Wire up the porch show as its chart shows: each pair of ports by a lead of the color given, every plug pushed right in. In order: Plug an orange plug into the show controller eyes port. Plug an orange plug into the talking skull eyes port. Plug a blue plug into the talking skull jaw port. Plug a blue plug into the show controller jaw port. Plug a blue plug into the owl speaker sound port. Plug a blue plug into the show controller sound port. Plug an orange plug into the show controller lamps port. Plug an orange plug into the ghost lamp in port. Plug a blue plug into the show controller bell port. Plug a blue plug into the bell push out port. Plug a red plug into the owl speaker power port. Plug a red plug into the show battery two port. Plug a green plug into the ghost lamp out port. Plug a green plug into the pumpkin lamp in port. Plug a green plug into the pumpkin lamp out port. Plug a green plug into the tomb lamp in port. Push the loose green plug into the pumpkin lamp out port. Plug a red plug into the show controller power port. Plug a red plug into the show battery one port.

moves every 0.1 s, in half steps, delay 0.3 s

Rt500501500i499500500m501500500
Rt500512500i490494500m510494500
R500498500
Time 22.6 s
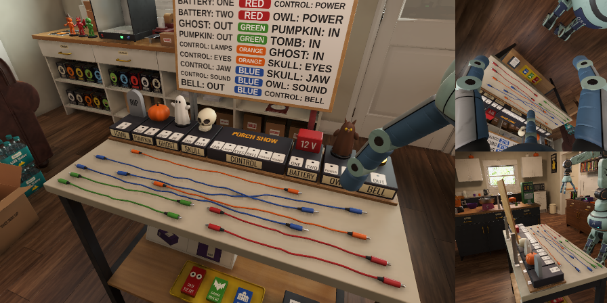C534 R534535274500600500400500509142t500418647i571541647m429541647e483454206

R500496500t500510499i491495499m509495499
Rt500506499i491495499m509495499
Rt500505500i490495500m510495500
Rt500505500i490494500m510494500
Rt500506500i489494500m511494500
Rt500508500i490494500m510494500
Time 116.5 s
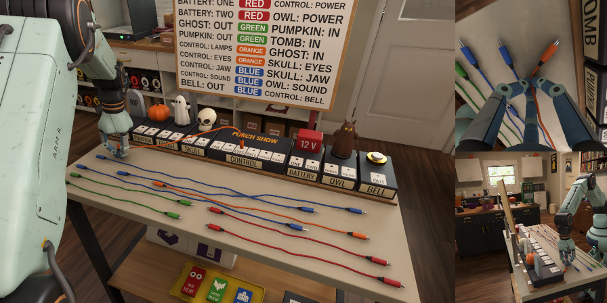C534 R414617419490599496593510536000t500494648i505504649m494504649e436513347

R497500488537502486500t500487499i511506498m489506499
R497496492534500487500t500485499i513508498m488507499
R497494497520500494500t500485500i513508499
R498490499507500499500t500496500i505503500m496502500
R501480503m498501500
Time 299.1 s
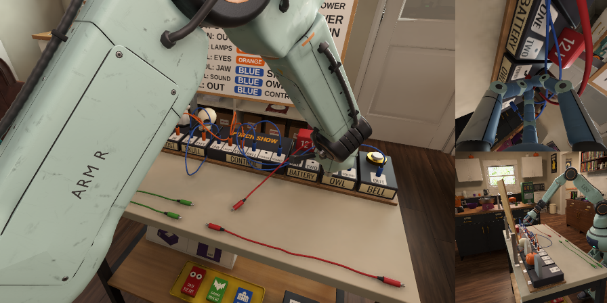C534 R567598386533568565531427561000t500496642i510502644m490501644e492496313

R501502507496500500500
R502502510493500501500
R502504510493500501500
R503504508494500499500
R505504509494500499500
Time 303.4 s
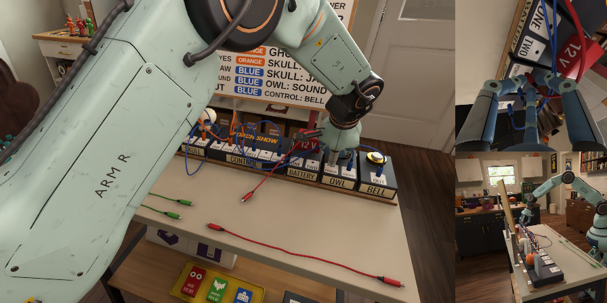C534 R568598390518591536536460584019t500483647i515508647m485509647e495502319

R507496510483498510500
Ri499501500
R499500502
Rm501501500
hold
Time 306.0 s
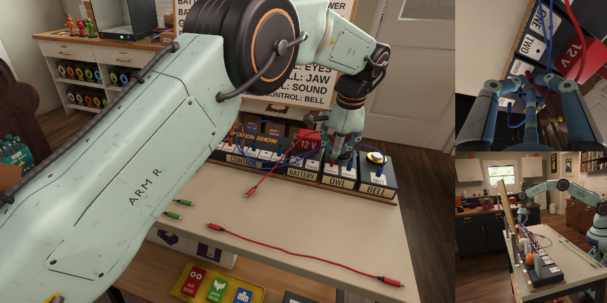C534 R570596392507599515538483591018t500483647i515508647m485508646e501515327

Rt500505500i495497500m504497500
R502502496t500505500i495497500m504497500
R502504495t500500499i495497500m500500499
R502508495t500503498i497498498m503497498
R502514495t500507497i493496496m508495496
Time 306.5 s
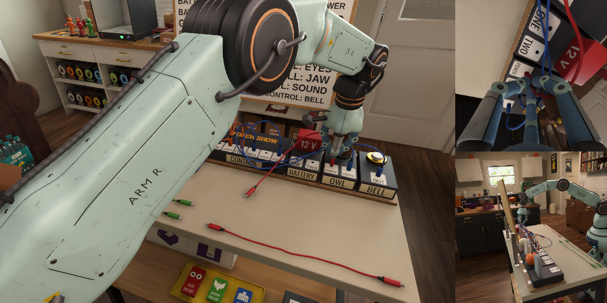C534 R569596392507599515538483591004t500491647i508505647m490506647e501515327

R500516496t500510496i489494493m512492494
R500518496t500510495i488493492m513491492
R499522497
R499526497m513491493
R499528497
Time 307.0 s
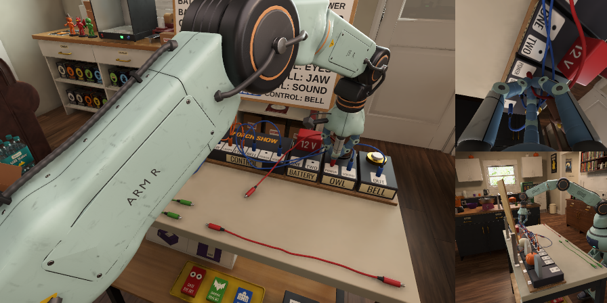C534 R570597391507598516538483591001t500493646i506504647m491507647e501515327

R499524497
R499524497
hold
hold
hold
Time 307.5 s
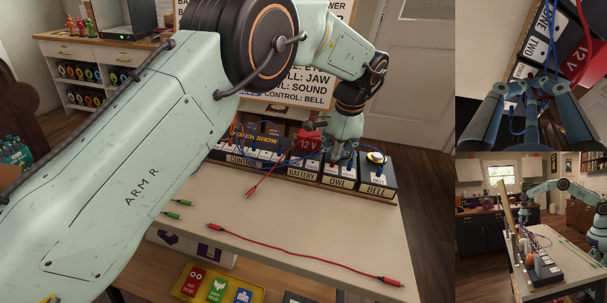C534 R570599390508598516538482591001t500494645i506505646m491508647e501514327

R500516500
R500510500t500503498i493495495m509492495
R500504500t500494500i502500499m500497498
R500500500t500488501i509504500m494501499
R499488497t500488502i509505501m492502500
R499474497t500492501i509505501m492503501
R499458497m494503501
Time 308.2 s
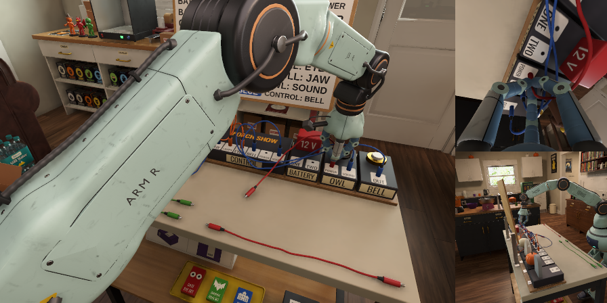C534 R570598390507598516538483591003t500493645i508505646m491507647e501514326

R496446494m496502500
R484438482498502504500m499500500
R471432472495506507500i499500500m501499500
R452438470484518517500m502499500
R435452474473528525500
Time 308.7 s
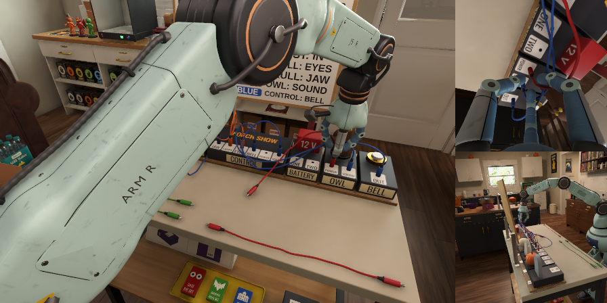C534 R569590389507599516538483591025t500481646i518510647m482510647e500511325

R421482485467534529500i499499500
R411506494467534531500
R408520496467534531500
R408526496468534532500
R412538496468534532500
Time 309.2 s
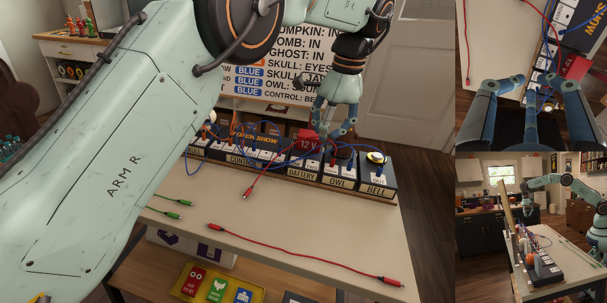C534 R554576382492600500556505583023t500481646i517510647m483509647e496507324

R420550498468534532500
R440568498468534532500
R462582496470532528500
R481582498477524523500
R489570500486516516500
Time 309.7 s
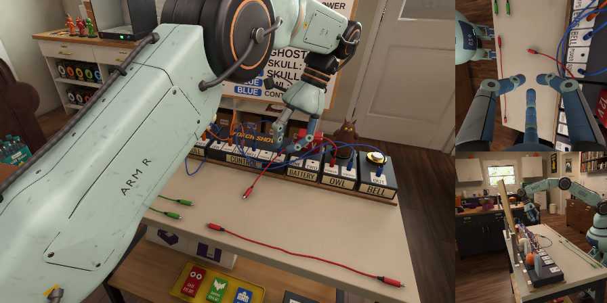C534 R529584381461590480571544555022t500481646i517509647m483509647e496514331

R493556497492510508500
R495542498
R498524499
hold
hold
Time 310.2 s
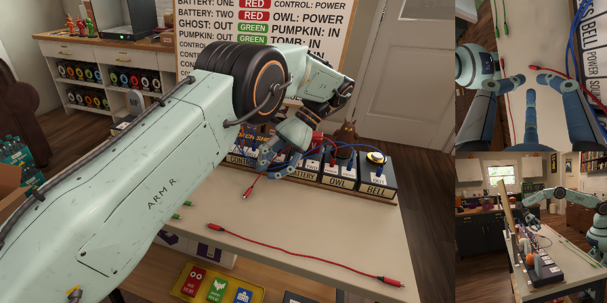C534 R523603380441576474570565530022t500481646i517509647m483509647e502530337

hold
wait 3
R496500498500498500500
R492502499500496500500
R490502498500494500500
R491502496500492500500
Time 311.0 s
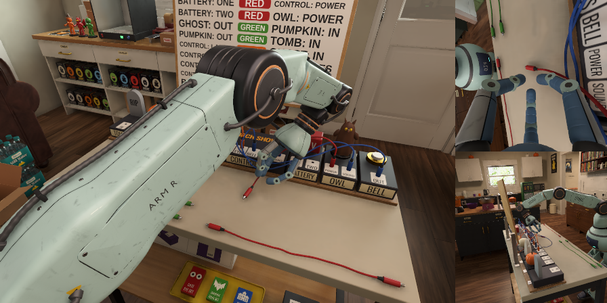C534 R523606380441576474570564530022t500481646i517509647m483509647e502531337

R491502496500494500500
R490502498500494500500
R488502497500494500500
R488502497500494500500
R491502496500494500500
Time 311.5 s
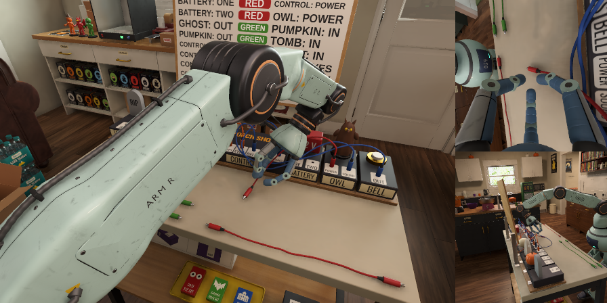C534 R520607379442576471569564534022t500481646i517509647m483509647e501530338

R491504496500492500500
R490502498500492500500
R490502498500494500500
R491502496500494500500
R491502496500494500500
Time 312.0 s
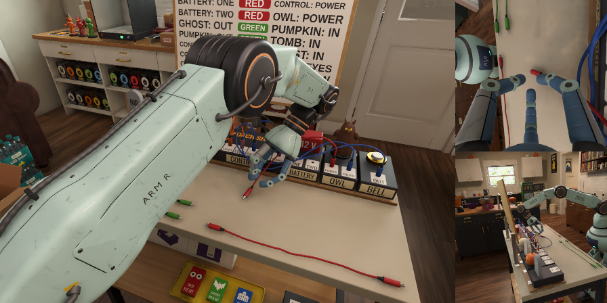C534 R518608378444576468566564538022t500481646i517509647m483509647e499528338

R490502498500494500500
R488502497500494500500
R491504496500494500500
R493506497500494500500
R493508497500494500500
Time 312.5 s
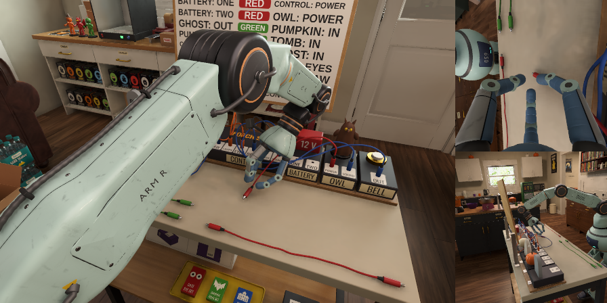C534 R515608377446576464564564542022t500481646i517509647m483509647e497526339

R493508497500494500500
R495508498500494500500
R497510501
R500512500
R500512500
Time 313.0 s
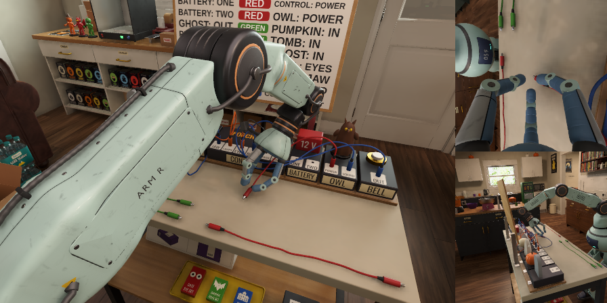C534 R513610376448576461561564546022t500481646i517509647m483509647e495525340

R498510499
R498510499
R499510497
R501510498
R500510500
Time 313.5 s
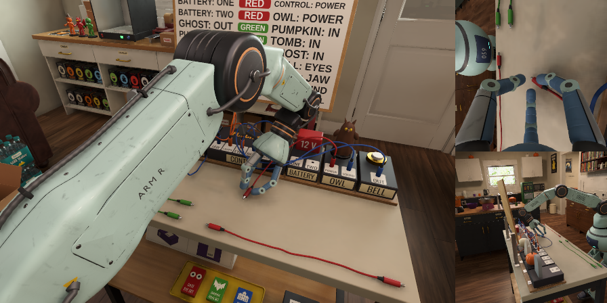C534 R512613376449576461561564547022t500481646i517509647m483509647e495527340

R498512499
R498512499
R500510500
R500510500
R500500500
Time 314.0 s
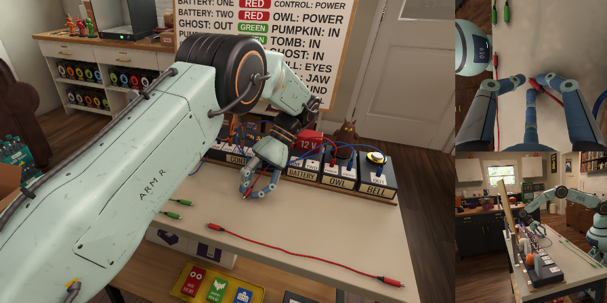C534 R512616376449576461561564547022t500481646i517509647m483509647e495528341

Ri500503501m500503501
Ri500503501
hold
hold
Ri501502500
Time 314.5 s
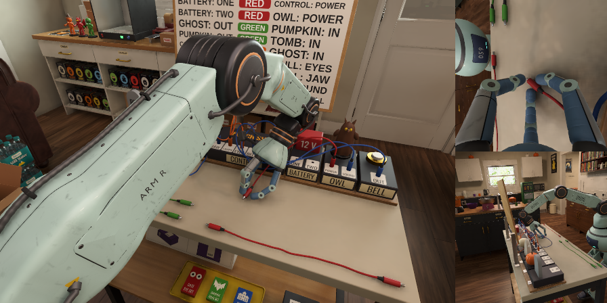C534 R512616376449577461561564547021t500481646i516508646m484509646e496528341

Rt500501500i500501500m500501500
Rt500504499i494498498m506497498
Rt500510496i487493494m512493494
Rt500514493i481490489m518490489
Rt500509496i487493493m513494493
R500502500t500508496i483493490m518493490
R500506500t500509495i481492488m520492487
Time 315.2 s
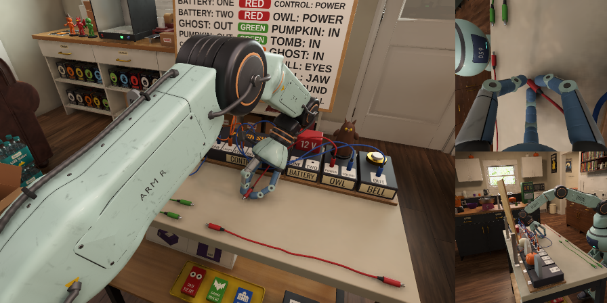C534 R512617376449576461561564547012t500485645i512507645m487506645e496528341

R500506500
R500506500m520493487
hold
R498504499
hold
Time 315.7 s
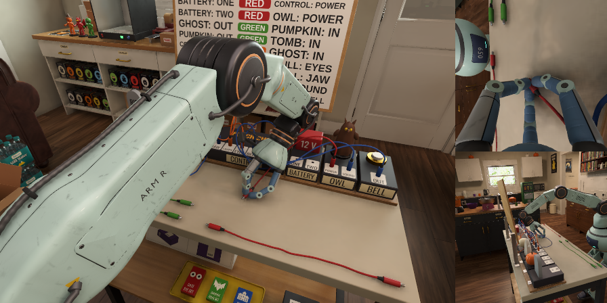C534 R512617376449576461561564547006t500491642i510504643m488503644e496529341

hold
R500498500500502500500t500504498i490496495m511497495
R500490500t500494503i500503501m500503501
Rt500501500i491498496m509498496
R498500499t500509495i483492489m518493489
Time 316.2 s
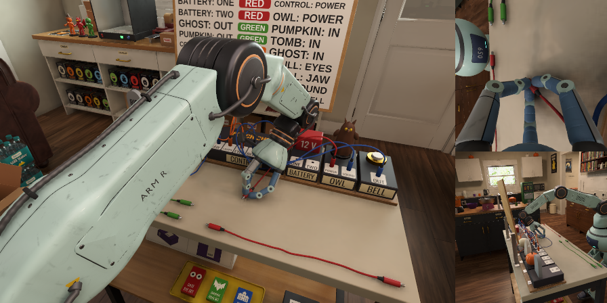C534 R512617376449576461561564547005t500491642i510504643m488503644e496529341

R500504500t500513493i480490487m521491487
R500504500t500510494
Rt500509495i480492488m521492487
R500502500
hold
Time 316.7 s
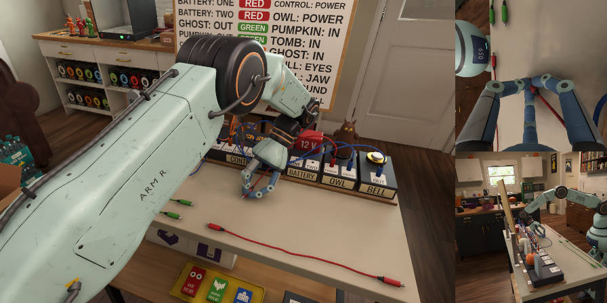C534 R512617376449576461561564546005t500491642i510503644m488503644e496528341

hold
R500502500
Rm521493487
Ri480493487
hold
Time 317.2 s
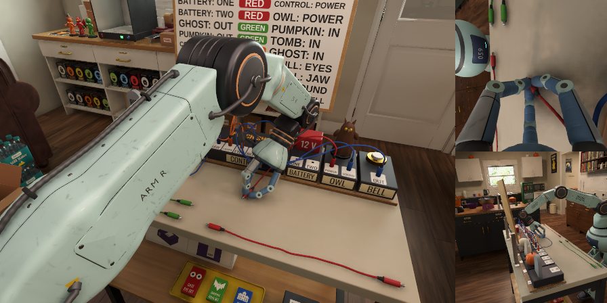C534 R512617376449576461561564546005t500491642i510503644m488503644e496529341

hold
R503482499503500493500
R505464498505498483500
R504452500512494468500
R504450500517490457500
R504448500523488453500
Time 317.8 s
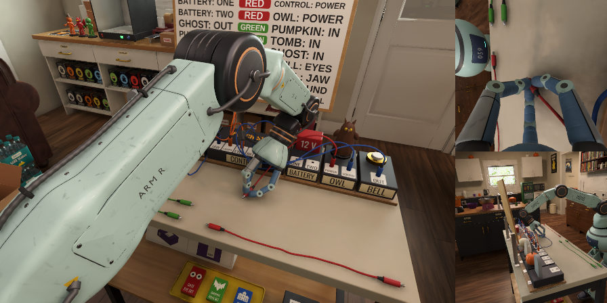C534 R513615376452579462563561547005t500492642i510503644m488503644e495527340

R507448499525488454500i479493487
R512450497526488457500
R519454495527488457500
R528460497531488459500m522494487
R537466495533488460500
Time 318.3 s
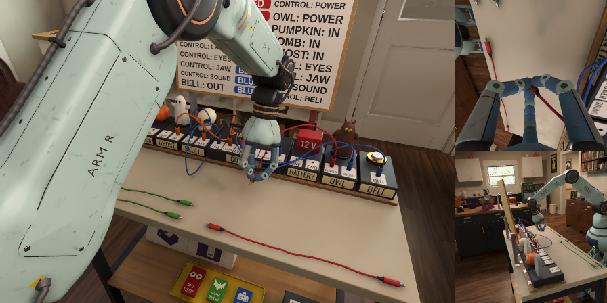C534 R515602376490597476575523561005t500492642i510503644m488503644e481502330

R548474495535488461500
R557480495536488463500
R563486495537488466500i479493487
R570490496540486469500t500508496
R573498504543482473500i479494487
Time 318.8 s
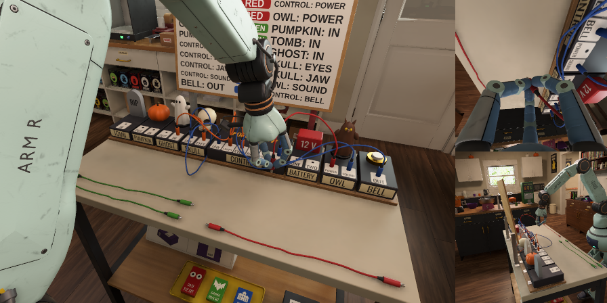C534 R527593375529596507567475569005t500492642i510504644m488503644e469485313

R572506514545480478500
R565518531541478487500
R554526541534478493500
R541530546521486498500
R531530544509494500500m523494486
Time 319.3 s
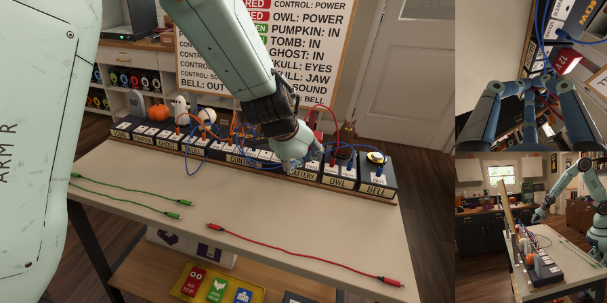C534 R545592378546576547546435560005t500492643i510504644m488503644e471482307

R523526536
R517518527
R509510515i478494486
R505504504
hold
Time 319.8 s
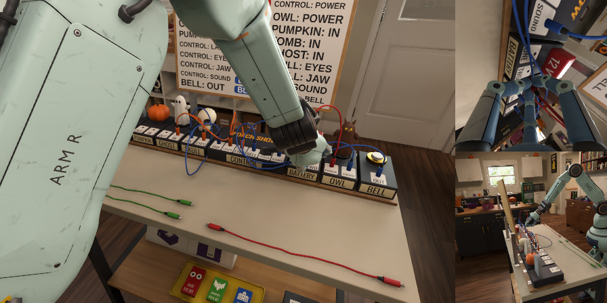C534 R554599390542568560540427556005t500492643i510504644m488504644e482491315

hold
R500500500
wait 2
R499500502493500501500
R499500502488500503500t500507496
R498502504485500504500
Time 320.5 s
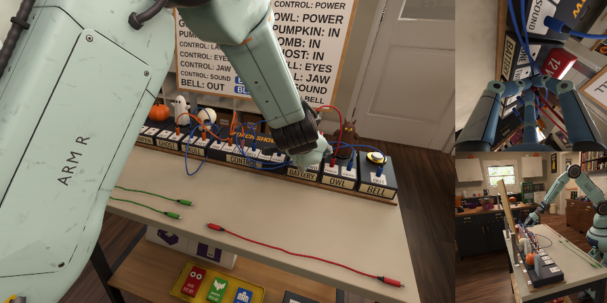C534 R555599391542568560540427556005t500492643i510504644m488504644e483492316

R503500503485500504500m524495486
R505498502488502501500
hold
hold
hold
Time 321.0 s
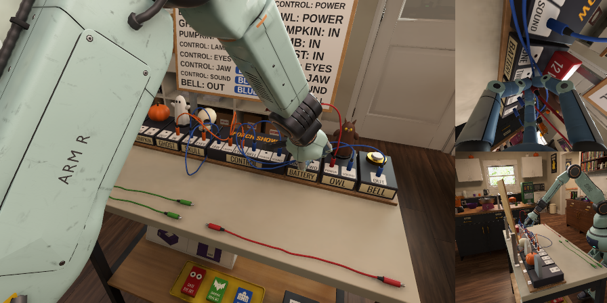C534 R555600391540576552541435563005t500492643i510504644m488504644e483493317

R501500498496500500500m524494485
hold
hold
hold
R501498503497500501500
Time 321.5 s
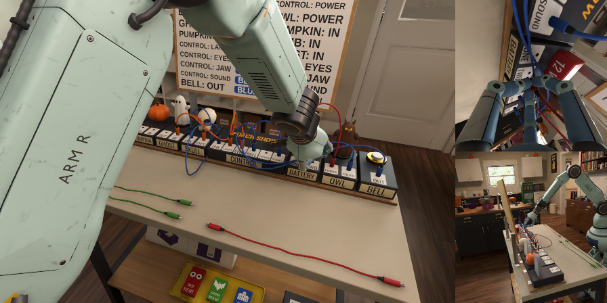C534 R555600391541577549542436565005t500492643i510504644m488504644e483493317

R501498503495500502500t500506496
hold
Ri477494486
Rt500506497
hold
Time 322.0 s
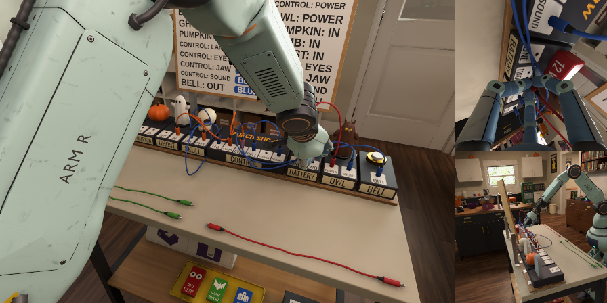C534 R555599392540578548542438566005t500492643i510504644m488504644e483493317

hold
R500500500497502497500
R500498500497504492500
R499496506500504489500
R499496506499506488500m525494485
